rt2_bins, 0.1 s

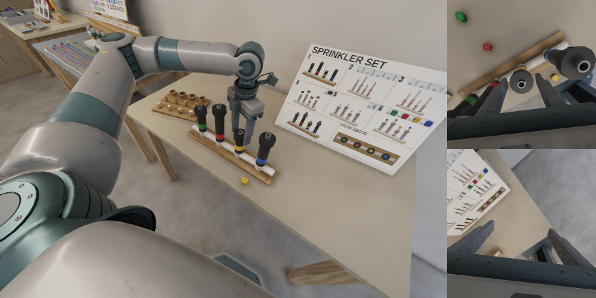R 603 -347 418, 0 0 -100, -83 -55 0, 128. L 530 185 131, 0 0 -100, -52 -85 0, 66. Base. Camera 123 36 565, 56 31 -77, 48 -88 0

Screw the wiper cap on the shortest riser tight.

0 128 128 128 128 128 128 0 128 128 128 128 128 168 123 128 128 128
